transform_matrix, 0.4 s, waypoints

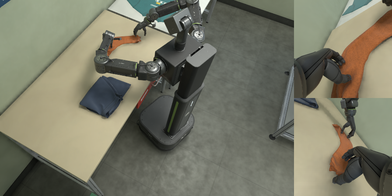R 503 -101 873, -6 7 -100, 58 82 3, 61, tips 12 3 105, 17 76 106, 4 76 105, -11 76 102, -23 76 91. L 600 127 847, 0 0 -100, -87 49 0, 38, tips 13 -14 104, 17 -65 105, 4 -65 105, -11 -65 102, -24 -64 92. Base. Camera -481 847 2158, 35 -39 -86, -69 -72 5
right matrix: -0.815 0.576 -0.059 0.503 0.572 0.817 0.072 -0.101 0.090 0.025 -0.996 0.873; gripper: 0.061; thumb: 0.012 0.003 0.105; index: 0.017 0.076 0.106; middle: 0.004 0.076 0.105; ring: -0.011 0.076 0.102; little: -0.023 0.076 0.091
left matrix: -0.485 -0.874 0.000 0.600 -0.874 0.485 0.003 0.127 -0.002 0.001 -1.000 0.847; gripper: 0.038; thumb: 0.013 -0.014 0.104; index: 0.017 -0.065 0.105; middle: 0.004 -0.065 0.105; ring: -0.011 -0.065 0.102; little: -0.024 -0.064 0.092
base: 0.000 0.000 0.000

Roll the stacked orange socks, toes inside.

right matrix: -0.846 0.533 -0.027 0.516 0.529 0.844 0.093 -0.089 0.073 0.065 -0.995 0.862; gripper: 0.062; thumb: 0.012 0.002 0.105; index: 0.017 0.077 0.105; middle: 0.004 0.077 0.105; ring: -0.011 0.077 0.102; little: -0.023 0.076 0.092
left matrix: -0.562 -0.827 -0.002 0.599 -0.827 0.562 -0.006 0.129 0.006 -0.001 -1.000 0.865; gripper: 0.039; thumb: 0.013 -0.013 0.104; little: -0.023 -0.068 0.092
